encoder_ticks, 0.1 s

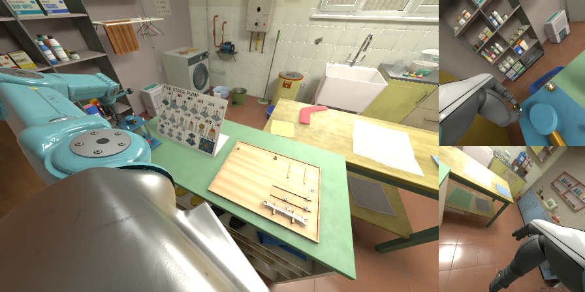R joints 94 102 -82 129 -110 70 -135, 371 -450 1142, 0 0 -100, 97 -24 0, 96, tips 15 -12 123, 21 106 124, 4 106 125. L joints 77 114 -101 64 70 -56 78, 50 859 1040, 0 0 -100, 41 -91 0, 5, tips 16 -32 124, 16 -59 125, 7 -45 63. Torso joints 399. Base. Head 53 45. Camera 89 65 1458, 43 57 -70, 80 -60 0
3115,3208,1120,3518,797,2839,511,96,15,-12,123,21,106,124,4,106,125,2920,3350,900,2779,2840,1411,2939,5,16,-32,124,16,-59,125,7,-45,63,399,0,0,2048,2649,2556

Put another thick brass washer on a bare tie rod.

3115,3208,1120,3518,797,2839,511,96,15,-12,123,21,106,124,4,106,125,2922,3346,888,2776,2841,1420,2944,0,17,-41,122,17,-50,122,7,-45,63,399,0,0,2048,2649,2556
